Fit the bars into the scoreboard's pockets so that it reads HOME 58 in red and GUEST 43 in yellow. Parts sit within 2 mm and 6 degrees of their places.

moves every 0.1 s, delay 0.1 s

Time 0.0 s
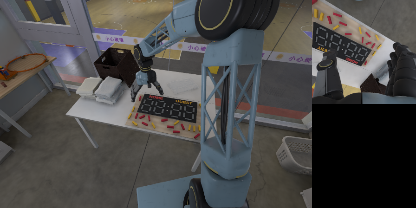C547 R485650418500600500402500481152t500408676i530590678m500590678r470590678e537518337

hold
Ri500503499r500503499
Ri500513494r500513494
Ri500520490r500520490
Ri500528483r500528483
Ri500522485r500522485
Ri500512491r500512491
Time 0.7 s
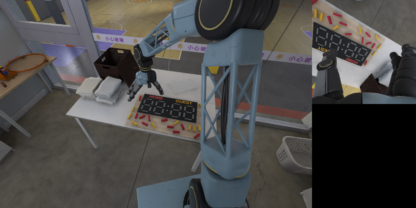C547 R485650418500600500402500481152t500407676i530615665m500590678r470615665e537518337

Ri500506495r500506495
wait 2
R499500501t500504500i500502498m500497500r500502498
R496501501500501500500t500507500m500493500
R492502503500503500500t500510500m500490500
R488504505500505500500t500510500m500490500
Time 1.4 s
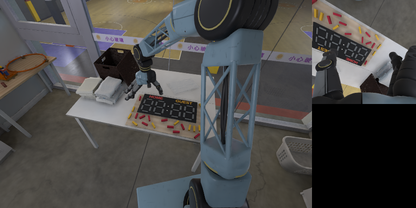C547 R484651418500600500402500481152t500411676i530623659m500586679r470623659e537518337

R486506506500506500500t500510499m500490499
R484508506501506500500t500508499m500490499
R484510506501506500500t500507499m500489499
R484511506500505500500t500506500m500489500
R484514507500505500500t500507500m500489500
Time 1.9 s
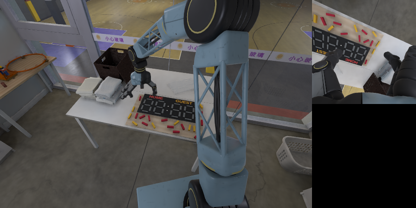C547 R477654421500600500400500492121t500425676i530622659m500569678r470622659e532522342

R484516507500506500500t500508500m500489500
R484518507500506501500t500508500m500489500
R484519507501506501500t500509500m500489500
R484521506501506500500t500509500m500489500
R483522506500505500500t500509500m500488500
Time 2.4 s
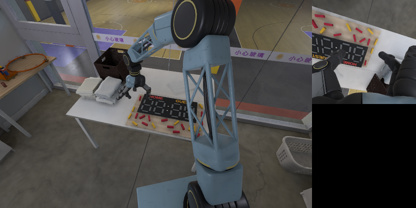C547 R468663425500600500400500503095t500435676i530622659m500553678r470622659e525528349

R484524507500505500500t500509500m500488500
R485525507501506500500t500509500m500488500
R484524506501506501500t500509500m500488500
R484525506500506501500t500510500m500488500
R485525507500506500500t500511500m500489500
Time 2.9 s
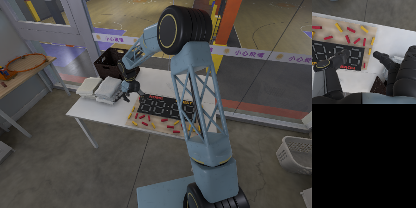C547 R459676429500600500401500514065t500447676i530622659m500535678r470622659e517537357

R484525506501506500500t500512500m500489500
R483525506501505500500t500512500m500496500
R485525507500505500500t500512500m500495500
R484525507500506501500t500512500
R485523506501506501500t500512499
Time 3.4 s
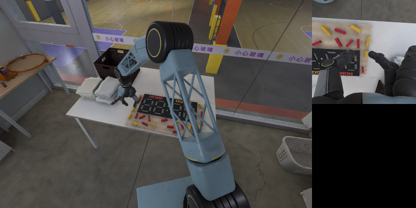C547 R450690432501600499403501525037t500463676i530622659m500523678r470622659e508548364

R488520505501505500500t500505500m500499500
R490516503501503500500t500507498i500501499m500488496r500501499
R494510502501502500500t500501500i500502498m500499500r500502498
R497504501t500504500
R498502501t500503501i500503497r500503497
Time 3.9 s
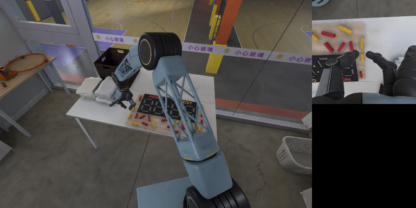C547 R444700435500600500405500533018t500474675i530622660m500515676r470622660e501556368

Rt500501500m500501500
Rt500507498i500501499m500488496r500501499
Rt500502500i500504497m500501500r500504497
Rt500504499i500503497m500497499r500503497
Rt500499501i500504496m500507502r500504496
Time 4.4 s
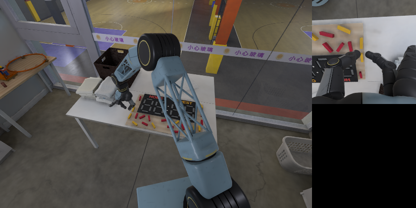C547 R444701435500600500406500533011t500478675i530621661m500513676r470621661e501556368

Ri500502498r500502498
R501501500
R501502500499500501500m500502501
R502506499
R502511499
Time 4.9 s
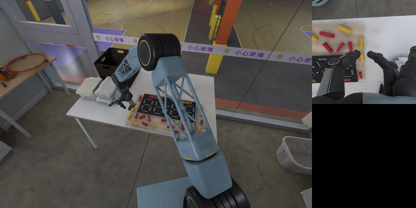C547 R444701435500600500406500533019t500478676i530625657m500520678r470625657e502557369

R502516499
R502519499500501500500
R503522499
R502523499
R502521499
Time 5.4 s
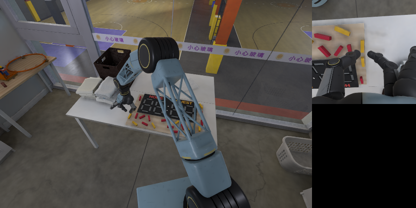C547 R445710435500600499406500534019t500478676i530625657m500520678r470625657e500561371

R502517499
R501511500
R501506500
hold
hold
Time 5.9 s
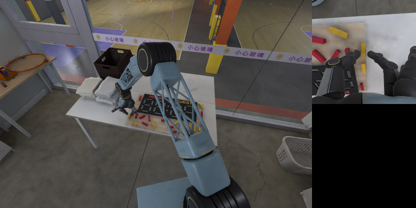C547 R446718434499600499406500534019t500478676i530625657m500520678r470625657e499566374

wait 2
R500501500
R500504500500499500500
R500506500500498500500
R501506500501498500500
R501505500501498500500
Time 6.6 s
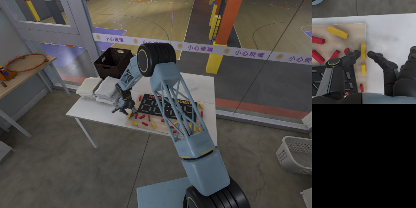C547 R446720434500600499405500532019t500478676i530625657m500520678r470625657e499567374

R500505500
R500505500
R500505500
R500500500
hold
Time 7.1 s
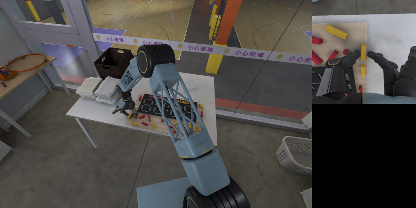C547 R446722435500600500405500531019t500478676i530625657m500520678r470625657e498569375

hold
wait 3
R501498500
R501497500t500501500m500498500
Rt500505500m500495500
Rm500495500
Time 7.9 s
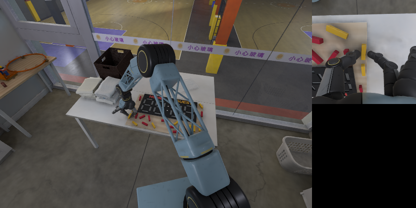C547 R446721434500600500405500531019t500478676i530625657m500520678r470625657e499568375

Rt500505500m500495500
Rt500505500m500495500
Rt500501500m500497499
Rt500502499i500495505m500495498r500495505
Ri500493506r500493506
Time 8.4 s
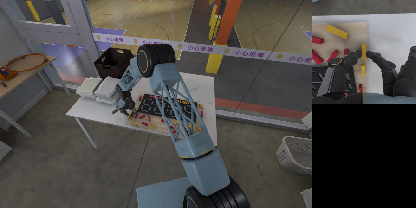C547 R446721434500600500405500531010t500482676i530625657m500515679r470625657e499568375

Rt500505498i500493506m500494498r500493506
Ri500495504r500495504
Ri500495504r500495504
R500498500
R501491500
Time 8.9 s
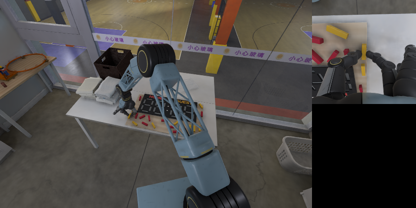C547 R446721434500600500405500531009t500482676i530616665m500515678r470616665e499568375

R503483500
R512477500
R523476500
R536480502499499500500
R546488503
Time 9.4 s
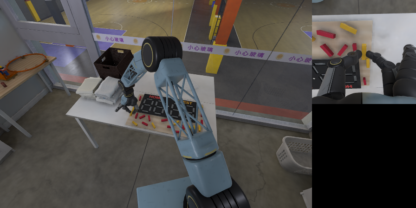C547 R454711435499600500405499530009t500482676i530614666m500515678r470614666e504560372

R551496503
R551499503500499500500
R551500502
R551500503500499499500
R551499503
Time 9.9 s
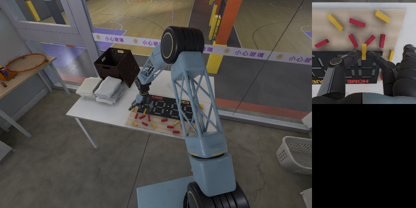C547 R481709436499600500404499528009t500482676i530614666m500515678r470614666e520553372

R551500502
R551500502500499500500
R551500503
R551500503499499499500
R551500502499499499500
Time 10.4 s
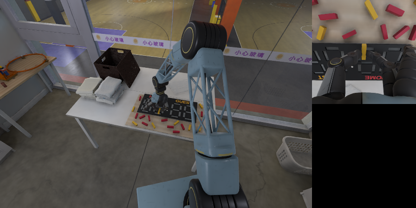C547 R509709438500600500404500527009t500482676i530614666m500515678r470614666e537550372

R550500502500499500500
R550500503
R550502503500499500500
R548504502
R541507502
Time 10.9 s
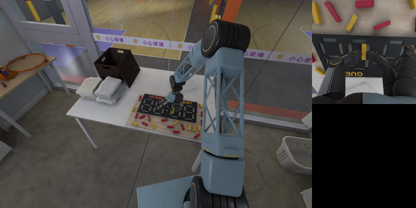C547 R536710439500600500403500525009t500482676i530614666m500515678r470614666e554549371

R532509502500499499500
R518509501
R508507500
R502504500
R500502500
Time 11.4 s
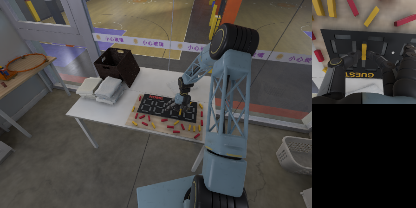C547 R548714439500600500403500524009t500482676i530614666m500515678r470614666e563552372

hold
hold
R500500500
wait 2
R499504499
R498508499
R498509499
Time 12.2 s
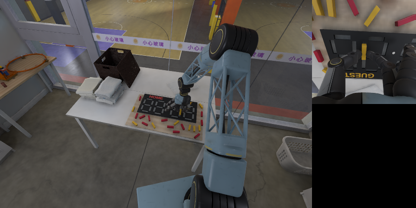C547 R548715439500600500403500524009t500482676i530614666m500515678r470614666e562553373

R499507500
R500504500
R501503500
hold
hold
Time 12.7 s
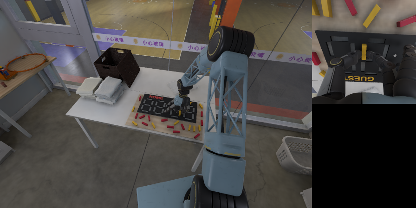C547 R547718439500600500403500524009t500482676i530614666m500515678r470614666e562555374

R500500500
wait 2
Rt500502499m500497499
Rt500501500m500499500
R500500500500500501500t500499500m500501500
Rt500499500
Rt500498500m500501500
Rm500501500
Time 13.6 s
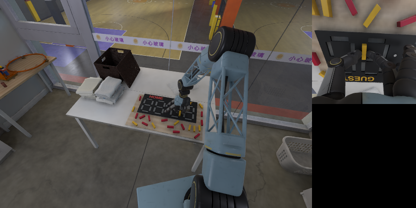C547 R547718439500600500403500524012t500482676i530614666m500516679r470614666e563555374

Rt500497500m500502500
Rt500497500
Rt500497500
hold
Rt500498500
Re488498501
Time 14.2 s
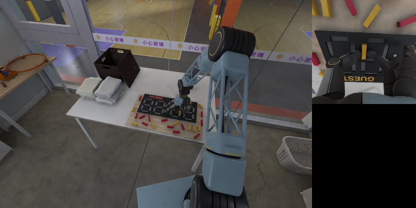C547 R547718439500600500403500524017t500478676i530614666m500518679r470614666e563555374

Re481497501
Rt500499500e481497501
Rt500501500e483498501
Rt500499500m500502500e484498500
R500495500
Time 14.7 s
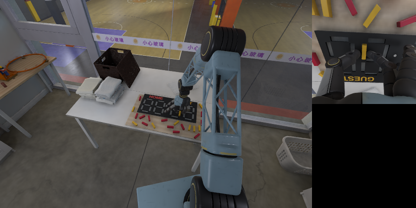C547 R547719439499600500403499524018t500477676i530614666m500518679r470614666e555554375

R501489499t500499500m500502500
R510483495t500501500i500504497r500504497
R519482489500499500500i500507494r500507494
R531486483500497500500i500508493r500508493
R540492478500497500500i500507494r500507494
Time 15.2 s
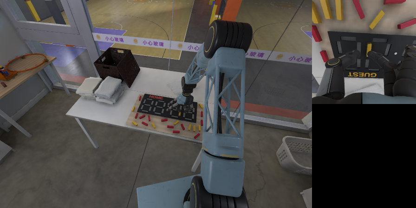C547 R553711436500600500403500523020t500477676i530618663m500520679r470618663e555548370

R544497476500497500500i500505496r500505496
R544499475500497500500e523492488
R543501476500496500500i500501499r500501499e513493491
R543503476e507495494
R537505480499498499500e504499498
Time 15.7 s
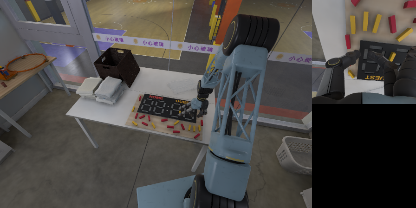C547 R576711423499600501401499516019t500478676i530624658m500520679r470624658e568543363

R529507484499498499500i500503498r500503498e501501501
R517507490e498503503
R507506496500499500500i500502498r500502498e496503504
Re496502503
R500502500
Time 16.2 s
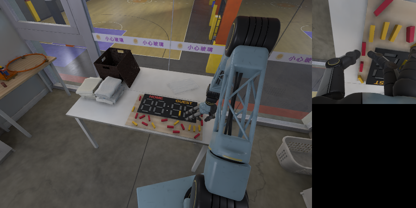C547 R587714417499600500401499514019t500478676i530625657m500520679r470625657e569544363

hold
R500500500
hold
hold
hold
R500505500
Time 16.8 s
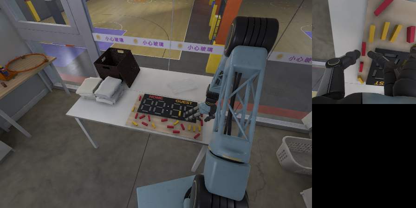C547 R587714417500600500401500514019t500478676i530625657m500520679r470625657e569544364

R500509500
R500512500
R500512499
R500510499
R500507500
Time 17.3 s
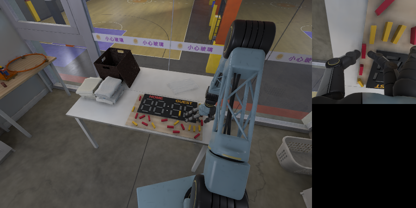C547 R587719417500600500401500514019t500478676i530625657m500520679r470625657e570547366

hold
hold
Rt500501500m500497499
R500500500t500505500m500494499
R500501500
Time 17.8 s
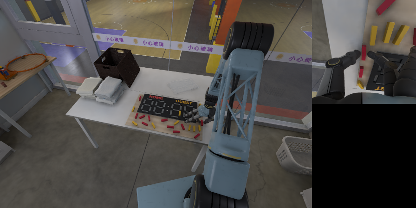C547 R587720417500600500401500514018t500478676i530625657m500519678r470625657e570548367

Rt500505500m500495500
Rt500505500m500496500
Rt500501499m500498499
Rt500502499i500495505m500496498r500495505
Rt500504499i500493506m500494498r500493506
Ri500493506r500493506
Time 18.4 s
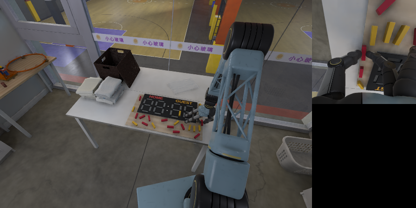C547 R587721417500600500401500514009t500482676i530623659m500515678r470623659e570548367

Ri500495504m500495499r500495504
Ri500496503r500496503
R500499500
R500492500i500497502r500497502
R498484501i500496502r500496502
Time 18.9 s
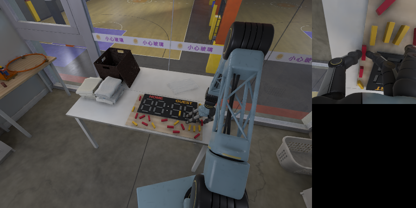C547 R587720416500600500401500514009t500483676i530615665m500515678r470615665e570548367

R492476506500496500500
R484475512500491500500i500497502r500497502
R475480519500486499500
R469489523500483499500
R465495526500482500500
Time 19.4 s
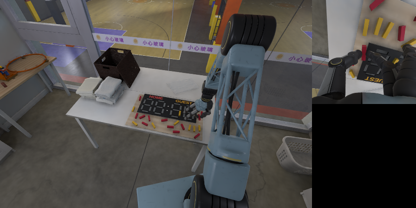C547 R579709423500600500400500498009t500483676i530611667m500515678r470611667e565542363

R465499526500482500500
R465500526500481500500
R465501526500481500500
R466500526500482501500e487510511
R466500526500482501500e487511511
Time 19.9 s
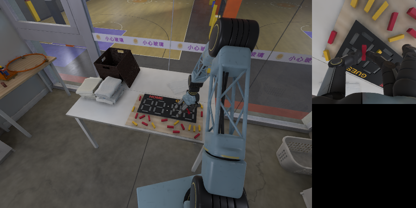C547 R560709437500600500407500463009t500483676i530610668m500515678r470610668e558546368

R465500526501481500500e488512510
R466500525501481500500
R465500525501482500500
R466500526501482500500
R465500526500481500500
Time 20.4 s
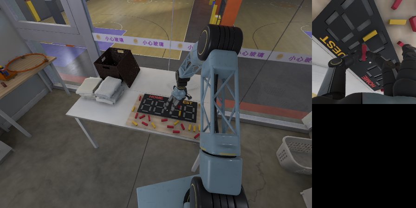C547 R541708451500600500425500433009t500483676i530610668m500515678r470610668e551553374

R465500526500481500500
R465500526501482500500
R466500526501482500500
R466502525500482500500
R467504524500482501500
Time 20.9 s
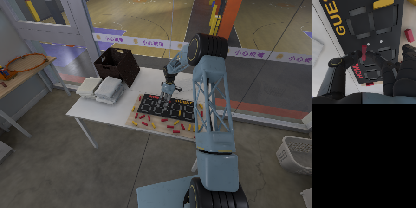C547 R522708465500600500453500411009t500483676i530610668m500515678r470610668e546562381

R473507521501485500500
R479509516501489500500
R487510509501493500500
R495508504
R499504501
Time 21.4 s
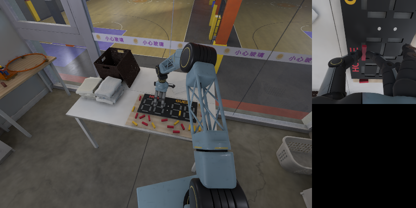C547 R511713474500600500474500403009t500483676i530610668m500515678r470610668e541574386

R499501500
hold
R500500500
hold
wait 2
R501504500500498500500
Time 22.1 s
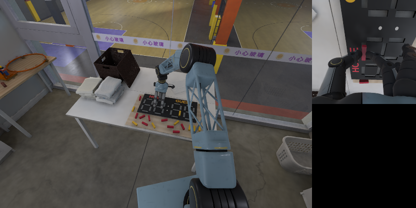C547 R511714474500600500474500404009t500483676i530610668m500515678r470610668e541575387

R502508501
R501509501500498500500
R500508500
R500506500500500500500
R501504500
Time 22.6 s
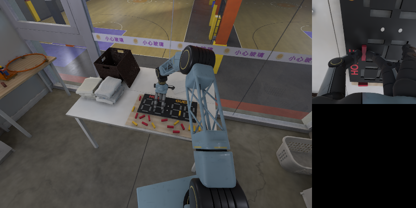C547 R511718474500600500476500403008t500483676i530610668m500515678r470610668e541577388

hold
hold
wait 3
Rt500501499m500497499
Rt500501500m500499500
Rt500499500m500501500
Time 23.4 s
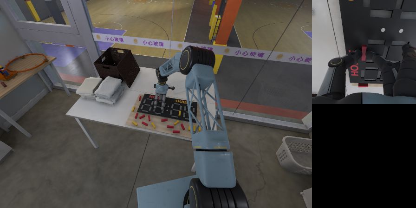C547 R511718474500600500476500403009t500483676i530610668m500515678r470610668e541578388

Rt500499500m500501500
Rt500498500m500501500
Rt500498500m500502500
Rt500496500m500504500
Rt500495500m500505500
